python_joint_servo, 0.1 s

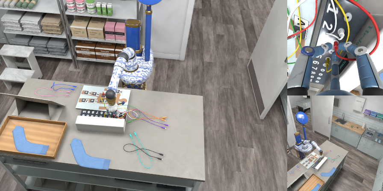R joints 1 50 -9 62 8 69 -3, 650 -51 90, -1 1 -100, 100 -10 -1, 16, tips 0 -16 147, 14 8 147, -14 8 147. Torso joints 530. Base. Camera 1857 306 1796, -64 -6 -76, -11 99 1
arm.servo_j([0.014, 0.877, -0.149, 1.082, 0.133, 1.201, -0.061])
arm.gripper.move(0.016)
arm.move_thumb(0.000, -0.016, 0.147)
arm.move_index(0.014, 0.008, 0.147)
arm.move_middle(-0.014, 0.008, 0.147)
torso.move(0.530)
base.move(0.000, 0.000, 0.000)

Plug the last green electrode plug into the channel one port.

arm.servo_j([0.014, 0.867, -0.149, 1.066, 0.131, 1.227, -0.059])
arm.gripper.move(0.022)
arm.move_thumb(0.000, -0.019, 0.147)
arm.move_index(0.016, 0.009, 0.147)
arm.move_middle(-0.016, 0.010, 0.147)
